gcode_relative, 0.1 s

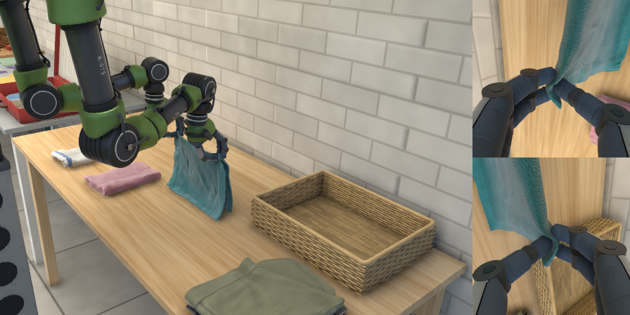R 523 -81 210, 57 2 -82, 82 -2 57, 0, tips 0 -7 144, 12 8 147, -12 9 147. L 530 154 211, 58 -2 -81, -81 1 -58, 0, tips 0 11 144, 12 -3 146, -12 -5 146. Base. Camera -262 -1109 777, 59 70 -41, 77 -63 2

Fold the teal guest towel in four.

T1 G91 G1 X4.1 Y-0.6 Z5.9 A-0.1 B-1.0 C-0.2 S0.0
T2 G91 G1 X3.3 Y0.1 Z5.5 A-0.1 B-0.9 C0.3 S0.0
